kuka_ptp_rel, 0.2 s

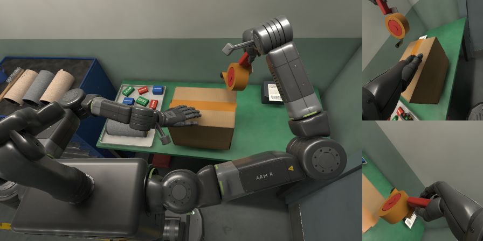R joints 110 79 -74 101 81 -79 10, 463 -453 456, 19 -15 -97, 97 15 17, 16, tips 19 29 124, 22 60 125, 5 58 125, -11 32 104, -14 24 81. L joints 82 -1 -84 114 48 -80 63, 295 -188 241, 3 -4 -100, -62 78 -5, 29, tips 56 -104 75, 27 -143 96, 4 -151 104, -17 -145 98, -39 -123 85. Torso joints 334. Base. Camera -99 -290 945, 53 12 -84, 3 -99 -12

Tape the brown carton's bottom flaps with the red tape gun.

R: PTP_REL {A1 -2.26, A2 2.45, A3 -0.28, A4 -3.28, A5 -3.72, A6 0.08, A7 4.50}
R: GRIP(0.3)
L: PTP_REL {A1 0.35, A2 -0.02, A3 0.54, A4 0.01, A5 0.55, A6 -0.30, A7 -0.17}
L: GRIP(29.0)
